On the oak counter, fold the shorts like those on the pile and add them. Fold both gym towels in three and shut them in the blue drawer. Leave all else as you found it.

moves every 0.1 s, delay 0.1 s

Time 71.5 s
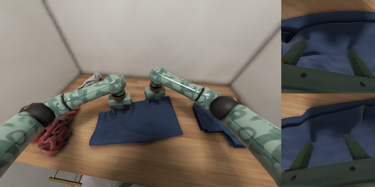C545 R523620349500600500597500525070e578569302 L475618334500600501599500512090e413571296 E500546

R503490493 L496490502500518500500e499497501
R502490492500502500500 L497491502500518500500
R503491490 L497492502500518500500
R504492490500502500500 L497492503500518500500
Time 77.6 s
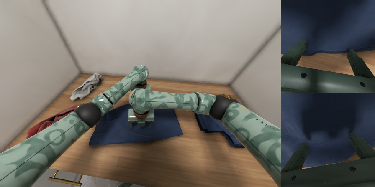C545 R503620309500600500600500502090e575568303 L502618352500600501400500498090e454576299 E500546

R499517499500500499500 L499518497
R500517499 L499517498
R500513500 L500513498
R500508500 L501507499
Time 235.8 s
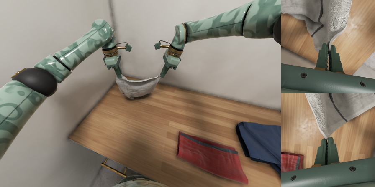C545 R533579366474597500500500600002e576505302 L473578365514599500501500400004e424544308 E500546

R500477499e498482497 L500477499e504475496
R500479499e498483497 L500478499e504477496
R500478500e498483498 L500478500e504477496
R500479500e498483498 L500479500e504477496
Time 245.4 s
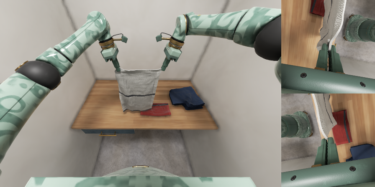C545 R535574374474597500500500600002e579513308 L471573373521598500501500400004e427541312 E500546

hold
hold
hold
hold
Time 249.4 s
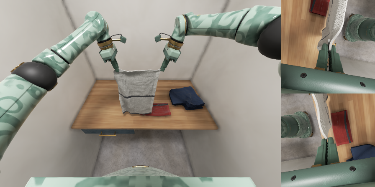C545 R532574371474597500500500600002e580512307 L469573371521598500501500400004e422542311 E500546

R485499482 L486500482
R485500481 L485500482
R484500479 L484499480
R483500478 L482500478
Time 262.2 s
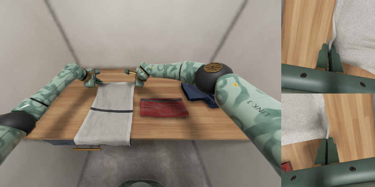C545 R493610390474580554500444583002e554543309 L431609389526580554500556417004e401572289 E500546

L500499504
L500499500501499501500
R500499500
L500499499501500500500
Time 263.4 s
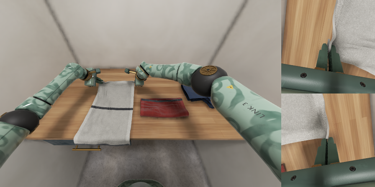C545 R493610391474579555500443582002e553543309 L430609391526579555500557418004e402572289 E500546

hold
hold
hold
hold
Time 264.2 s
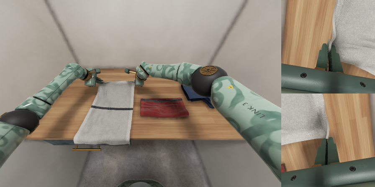C545 R493610391474579555500443582002e553543309 L430609391526579555500557418004e402572289 E500546

hold
hold
hold
hold
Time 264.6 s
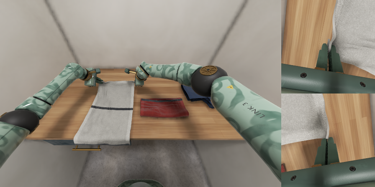C545 R493610391474579555500443582002e553543309 L430609391526579555500557418004e402572289 E500546

hold
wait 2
R499499502501500500500 L499499500
R497498504 L497498501
R495498506 L496498501
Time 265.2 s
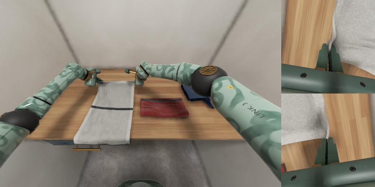C545 R493610391474579555500443582002e553544309 L430609391526579555500557418004e402572289 E500546

R494497507 L495497501
R494497508 L495497501
R494497508 L495497502
R495498507501500500500 L495498502
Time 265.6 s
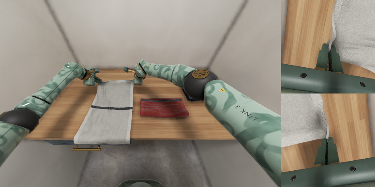C545 R491609395474579555500443582002e545547307 L428608391526579555500557418004e402571290 E500546

R496498506 L497498501501499500500
L498498500
hold
L500499500500500500500
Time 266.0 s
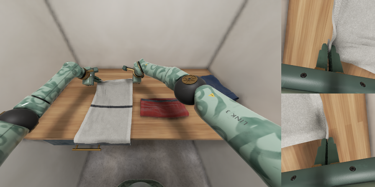C545 R489609397474579555499442582002e540549305 L427607392525579556501558418004e401571290 E500546

hold
hold
L500499499
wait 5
R499492495 L499494495500500500500
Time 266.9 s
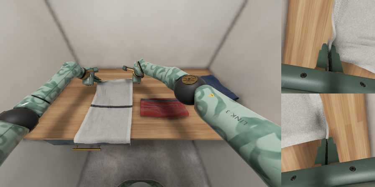C545 R489609397474579556499442582002e540549305 L427607392525579556501557418004e402571290 E500546

R498486490499500500500 L498488491
R498482486498500500500 L498485489499500500500
R497483484 L499486487
R497485483498500500500 L498488486498501500500
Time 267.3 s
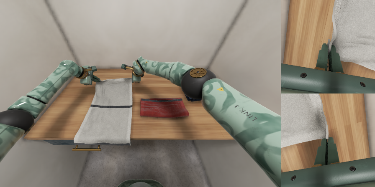C545 R489604394474579555500443582002e546543308 L426604389525580555501557418004e399570288 E500546

R497487480497500500500 L498490484
R497490476497499500500 L498491481498501500500
R499492473496500500500 L499493477498500500500
R500494468495500500500 L500494473497500500500
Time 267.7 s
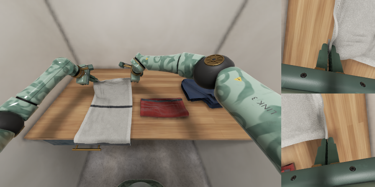C545 R487599386474581552500446584002e553534309 L425600383525581553500554416004e393569284 E500546

R501494465495500500500 L501496470497500500500
R502497463495500500500 L501498469497500500500
R502501463496500500500e512483498 L501501469497500500500
R501510464496500500500 L501508469497501500500
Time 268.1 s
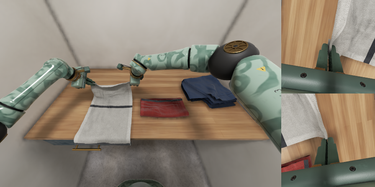C545 R487597372474584547500451587002e560527309 L425598371525583550501551414004e386568277 E500546

R500518466496500500500 L501514470
R500523468496499500500e508511502 L500519471498500499500
R500525470e511520503 L500521473497500499500
R501525472498500500500e512526503 L500521474
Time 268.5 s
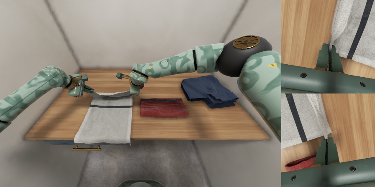C545 R488605356473587542499457590002e565528309 L426605357526584547501549413004e379569266 E500546

R500523473497500500500e511528502 L500521476
R500520476e508527501 L500519479499500500500
R500520478498500500500e506526500 L500518480498500501500
R500519479498500500500e506524499 L500517481
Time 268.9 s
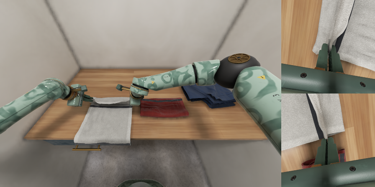C545 R488615345473588539499459591002e568539310 L426613348526585545501547412004e375569259 E500546

R500517480e505523499 L501515483499500500500
R500514481499500500500e505522498 L500513483
R500512482e505522497 L500511484
R500510483499500500500 L500509485499500500500
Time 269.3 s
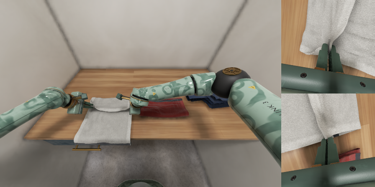C545 R488621337473589537500461592002e571549309 L426620340525586545500546411004e373568253 E500546

R501510484e502514498 L501509486
R500506490499500500500e501509499 L500506491
Re500504499 L500502496
hold
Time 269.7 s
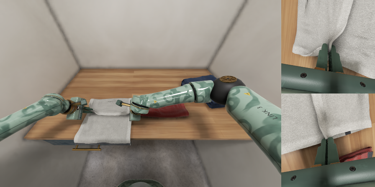C545 R488625332473589536500462593002e571552308 L426623336526586544501545411004e372568251 E500546

hold
hold
hold
R501500497499500499500 L500500497501500500500
R501501495498500499500 L499501495503500500500
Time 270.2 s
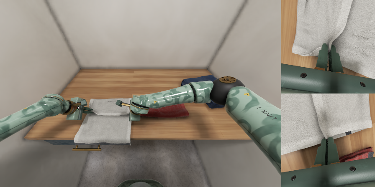C545 R488625332473589536500463593002e571553308 L426623336526586544500545411004e372568251 E500546

R500502494498500500500 L499502494504500500500
R500502494498500500500 L499502494503500500500
L500501496502500500500
hold
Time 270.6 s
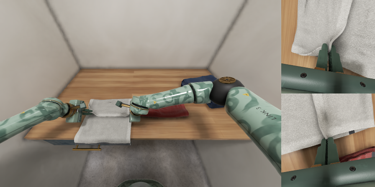C545 R488626330474591533499465594002e571553308 L425624334526584548501549413004e371566248 E500546

hold
R501498498498500500530 L500498498500500500527
R501497498497500500500 L499496497
hold
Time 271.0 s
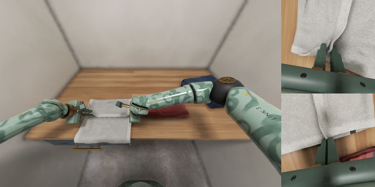C545 R488625329474591532499467594019e571553308 L425624333526584548500550413031e370566247 E500546

hold
hold
hold
R501499494499500500500 L500499494
R502498488498500500500 L499498488
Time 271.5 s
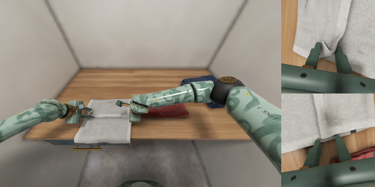C545 R488625329474592531499468595032e572553308 L425623333526584548500550413031e370565247 E500546

R502496485497500500500 L498497484
R503494486496500500500 L498495483
R503490486496500500500 L497491482
R504485486496500500500 L497487482500501500500
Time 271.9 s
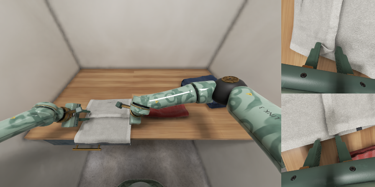C545 R489624324474593526499473596032e573552308 L424622326526584549501550413031e367558243 E500546

R505481487497500500500 L496482482
R506478488497500499500 L496479483
R505478489496500499500 L497478486
R505479490496500500500e506485501 L496480488
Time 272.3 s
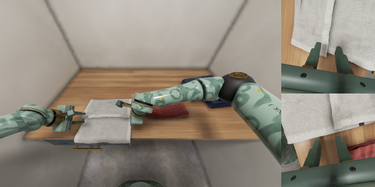C545 R491617319474594523499476597032e576548308 L423615320526583549500550414031e365548239 E500546

R505480492497500500500 L496482490
R505482494498500500500 L496484492
R504483495498500500500 L497485494
R504486496498500500500 L497488495
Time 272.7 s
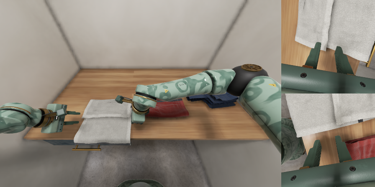C545 R493607315474595518500481598032e579541308 L421606315526584549500550414031e364534236 E500546

R503492498 L499493497
R501497499
hold
hold
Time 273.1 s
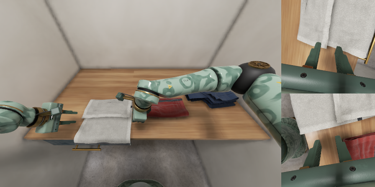C545 R494604314474595517500482598032e580540308 L420604314526584549500550414031e364531235 E500546

hold
R499500498499499500500
R496501494498497502500
R492502487496493504500e500503499
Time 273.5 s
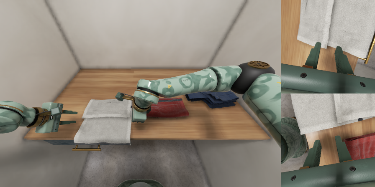C545 R493604313473595515498484599032e579540308 L420604314526584548500550414031e364531235 E500546

R488502480494490506500e500503500
R483500474493487509500e500505500
R479498468491484512500e501511499
R475493463490483515500e502514498
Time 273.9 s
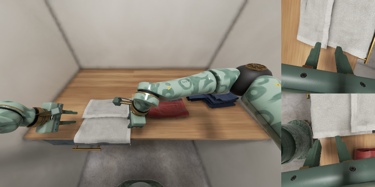C545 R486604303461592500482492598032e580543308 L420604314526584548500550414031e364531235 E500546

R472489457488482519500e502515498
R469483455488482523500e502516498
R468474456488483528500e503517498
R468466458488486531500e503519497
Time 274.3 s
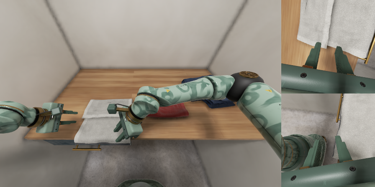C545 R475600288441577476461499592032e580548307 L420605314526584548500550413031e364532235 E500546

R469457464488490534500e503521496
R470450473489496537500e503522494
R473446485491502538500e504524493
R477445499492509536500e503525492
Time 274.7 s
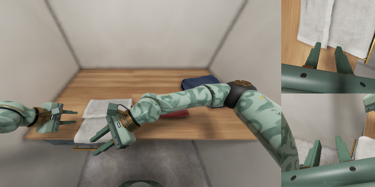C545 R461578274414530460455489589032e581557305 L420604315526583549500550414031e364532235 E500546

R482448513493516533500e503527492
R488455527494523529500e504527491
R495466539495528523500
R501476549497533516500e503525489
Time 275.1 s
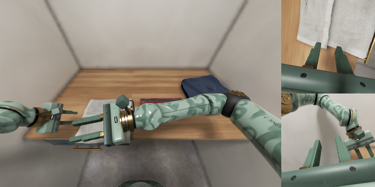C545 R456560284401490487489484598032e582566302 L420604314526584548500550413031e364531235 E500546

R508487551499535509500e503524489
R513502549500534499500e502522489
R517516545501532490500e502520489
R521529538501529483500e502518489
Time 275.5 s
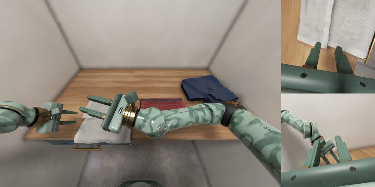C545 R461560304406489533535483592032e583575298 L420604314526584548500550414031e364531235 E500546

R524538529501524477500e501517489
R526544520500519472500e501516490
R527546510500513469500e501515490
R527545502500508467500e500513490
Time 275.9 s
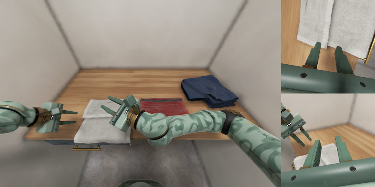C545 R470575313419516556550468581032e584580295 L420604314526584548500550413031e364531235 E500546

R527543495500503467500e500512491
R526539490500498469500e500511492
R524534488500495472500e500510493
R522528487500494475500e500508493 L500499500
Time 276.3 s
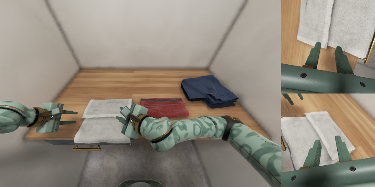C545 R482593310437552557529448580032e585586290 L420604314526584548500550413031e364531235 E500546

R519522486500493478500e499507494
R516518487500493481500e499506495
R513514490500493485500e499505497
R510509493500495490500e500503498
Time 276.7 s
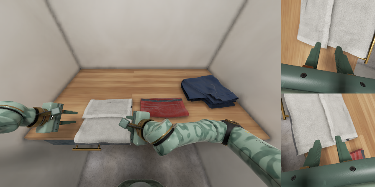C545 R489602305447568551505443582032e585588288 L420604314526584548500550413031e364532235 E500546

R506505496500497494500e500502499
hold
R500500499
hold
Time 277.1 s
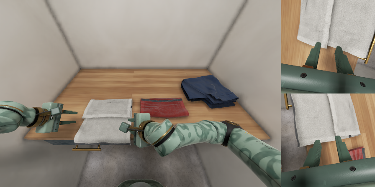C545 R490603304450571549500443582032e585589288 L420604314526584548500550414031e364531235 E500546

hold
B497500500
B487500501
B471500501
B457500502
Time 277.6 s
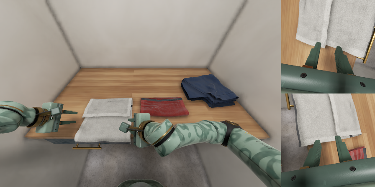C546 R490603303450571549500443582032e585588286 L420605314526584548500550413031e364531233 E500546

B451500502
B453500502
B463500501
B479500501
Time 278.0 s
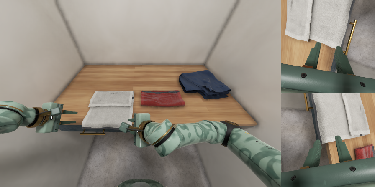C545 R490603304450571550500442582032e585589288 L420604315526583549500550414031e364531236 E500546

hold
hold
hold
hold
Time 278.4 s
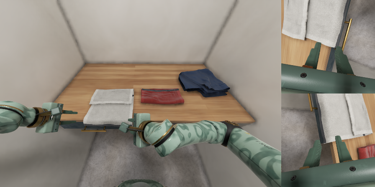C545 R490603303450571549500443582032e585589287 L420604314526584548500550413031e364531234 E500546

hold
hold
hold
Re502491507
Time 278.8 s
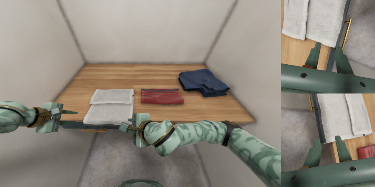C545 R490603303450571549500443582032e585589287 L420604314526584548500550413031e364531235 E500546

Re504478516
Re504468522
Re503464523
Re501462522
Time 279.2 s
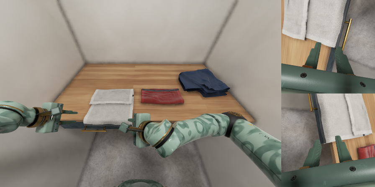C545 R490603304450571550500442582032e586577295 L420604314526584548500550413031e364531235 E500546

R500500499e499462520
Re497461518
R501502500501500500534e497471512 L500501500502500500534
R501504502505500500500 L499504500506500500500
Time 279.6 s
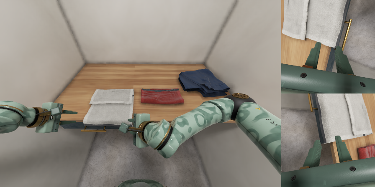C545 R490603304450570551500442581046e585563302 L420605314526583549500551414040e364531235 E500546

R501507503508499500500 L499506501509500500500
R501508503509499500500 L499506501511500500500
R500510504511499501500 L499508501513500500500
R500511505512500501500 L498510500514500500500
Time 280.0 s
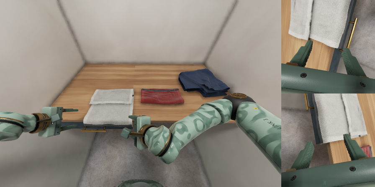C545 R490606305449564557500433574066e585565302 L419607315526576559500562421065e364530234 E500546

R500513505513500501500 L498511500515500500500
R500514505514499501500e498514494 L497511500517500501500
R500516505516499501500e497514494 L498513500518500501500
R500517506517500500500 L498514500519500500500
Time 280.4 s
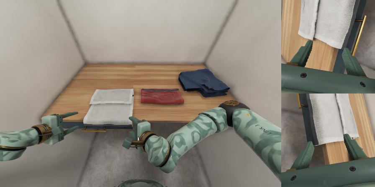C545 R490613308447549570500418557066e584573298 L418613315525559577499580439065e364536232 E500546

R500517505517500500500 L497515500519500500500
R499517505517500500500 L498515499519500500500
R498518504516500500500 L498515498518500499500
R498518504515500500500 L498515498517500499500
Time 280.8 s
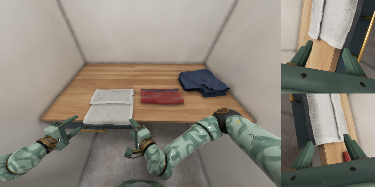C545 R490620310447530579500407536066e581581295 L417620315526536589500593462065e364546235 E500546

R499518504513500500500e489512494 L499515498516500500500
R499518504512500500500e488511495 L499515498514500500500
R499519504511500500500e489512493 L499516498512500500500
R499520504510500500500e489513492 L499517499510500500500
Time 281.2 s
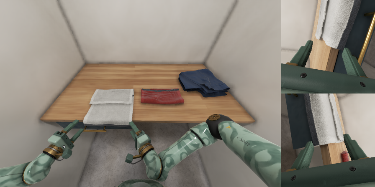C545 R489627311447517583500402520066e578585293 L417626314527519595500598480065e366556238 E500546

R499517503508500500500 L499513500508499500500
L500507499
R500502500
hold
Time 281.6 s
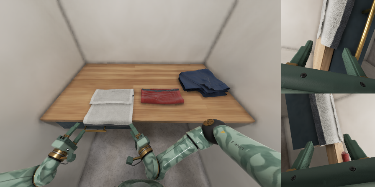C545 R489633312447509584500401510066e575589290 L417630314526510596500599490065e369564240 E500546

hold
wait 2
R501500501
hold
hold
